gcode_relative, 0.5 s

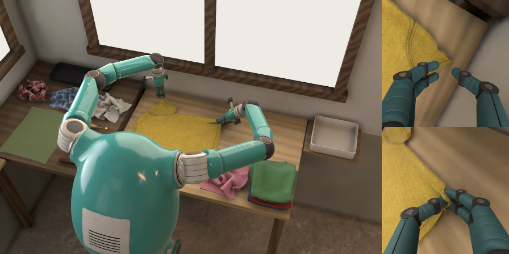R 598 -200 786, 13 61 -78, 73 -59 -34, 0, tips 0 -4 141, 12 7 145, -12 5 145. L 654 117 856, 17 2 -99, 93 31 17, 21, tips 0 20 145, 12 -19 147, -12 -19 147. Base. Camera -823 -537 2407, 63 21 -75, 30 -95 -2

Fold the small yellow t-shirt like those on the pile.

T2 G91 G1 X4.3 Y-7.3 Z-32.7 A-0.9 B2.9 C0.0 S21.3
